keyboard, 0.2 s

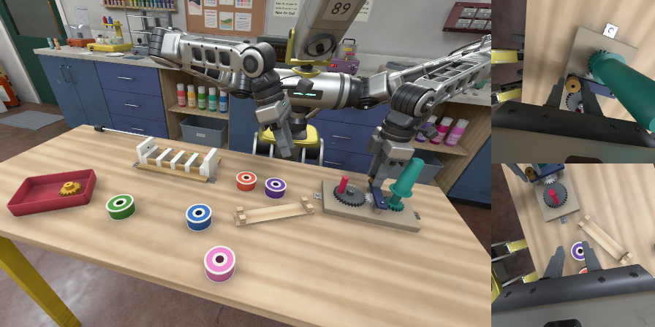R 116 268 473, 41 90 -16, -36 0 -93, 34. L 360 343 467, 0 100 0, -16 0 -99, 33. Base. Camera 411, 3 56 83, 100 -5 0

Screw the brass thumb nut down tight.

L> w1 e16 x30
